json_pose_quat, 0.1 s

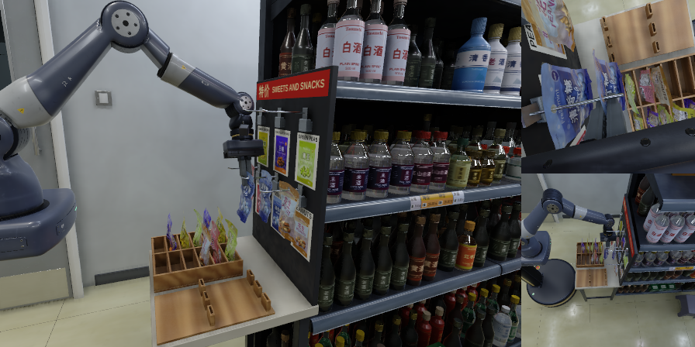R 631 -14 998, 3 -28 -96, -100 -5 -1, 2. Camera 370 -758 1203, 37 90 -22, 93 -37 3
{"arm": {"position": [0.631, -0.014, 0.998], "rotation": [0.094, 0.718, -0.681, 0.108], "gripper": 0.002}}

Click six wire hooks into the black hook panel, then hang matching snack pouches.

{"arm": {"position": [0.649, -0.014, 0.997], "rotation": [0.080, 0.740, -0.657, 0.118], "gripper": 0.000}}
